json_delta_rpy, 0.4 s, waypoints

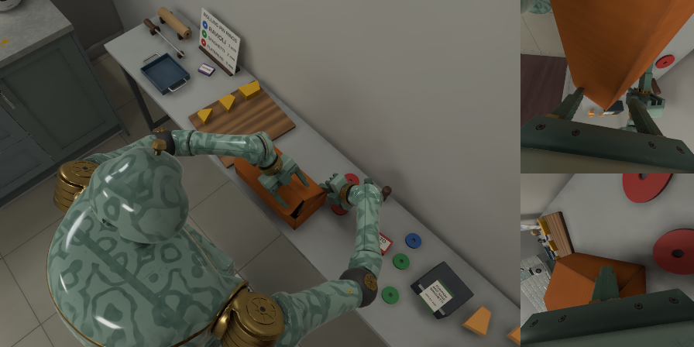R 563 -127 68, 10 71 -70, -10 -69 -72, 0. L 446 -88 169, 8 -62 -78, 95 -18 24, 80. Base. Camera -5 -308 1227, 37 29 -88, 60 -80 -1

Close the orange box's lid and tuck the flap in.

{"right": {"position": {"x": -0.4, "y": 0.4, "z": -0.4}}, "left": {"position": {"x": 10.0, "y": -1.2, "z": -18.4}, "rotation": {"roll": -0.5, "pitch": -4.1, "yaw": 0.4}, "grip": 0.59}, "base": {"forward": 0.0, "left": 0.1, "turn_left": 0.0}}
